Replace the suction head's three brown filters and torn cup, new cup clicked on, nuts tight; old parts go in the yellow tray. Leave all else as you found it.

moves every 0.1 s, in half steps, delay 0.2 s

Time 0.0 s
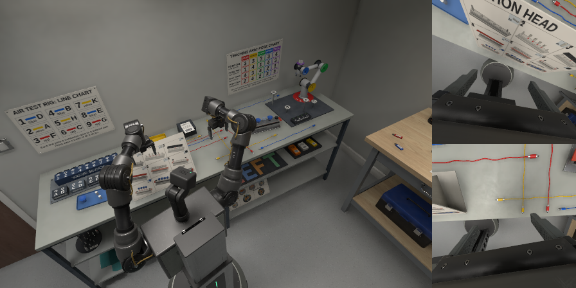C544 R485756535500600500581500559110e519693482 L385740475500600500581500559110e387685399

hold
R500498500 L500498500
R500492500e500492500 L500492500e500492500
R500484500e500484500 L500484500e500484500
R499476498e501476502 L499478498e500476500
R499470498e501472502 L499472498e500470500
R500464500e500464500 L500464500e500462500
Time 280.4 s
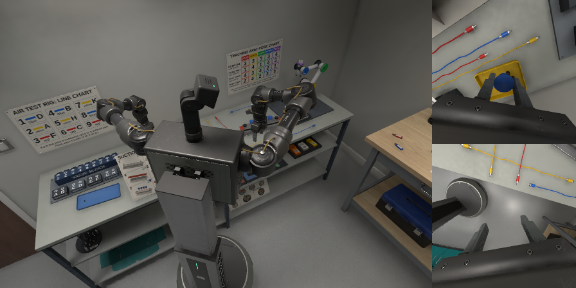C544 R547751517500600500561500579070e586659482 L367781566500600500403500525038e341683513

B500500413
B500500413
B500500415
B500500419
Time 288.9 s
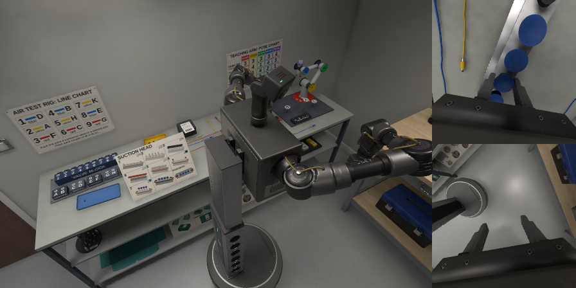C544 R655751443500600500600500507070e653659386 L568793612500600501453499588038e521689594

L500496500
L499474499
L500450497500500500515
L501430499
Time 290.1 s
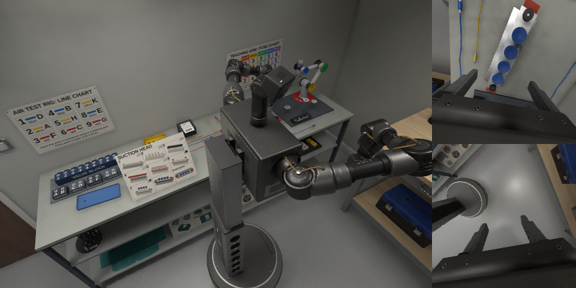C544 R655751443500600500600500507070e653659386 L568769612500600500453500588109e514679596

hold
hold
hold
hold
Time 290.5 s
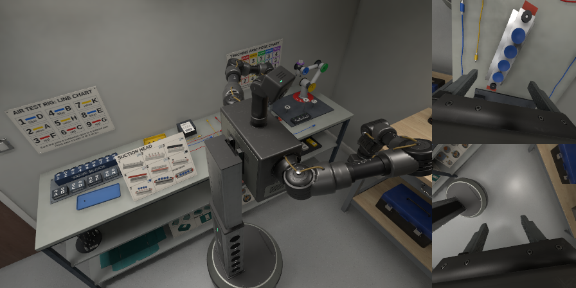C544 R655751443500600500600500507070e653659386 L568766612500600499453500588109e513678596

hold
hold
hold
hold
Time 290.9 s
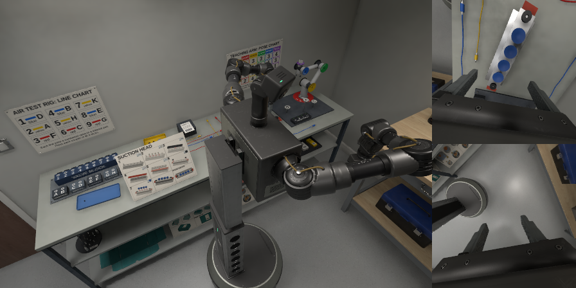C544 R655751443500600500600500507070e653659386 L568767612500600499453500588109e514678596

hold
hold
hold
hold
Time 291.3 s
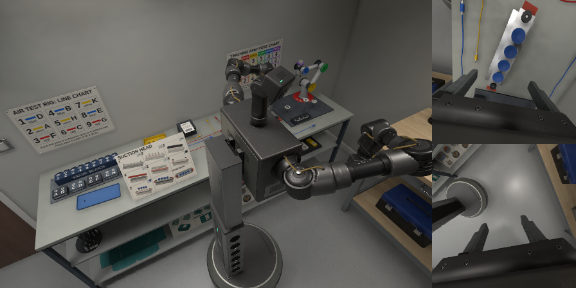C544 R655751443500600500600500507070e653659386 L568767612500600499453500588109e514678596

done
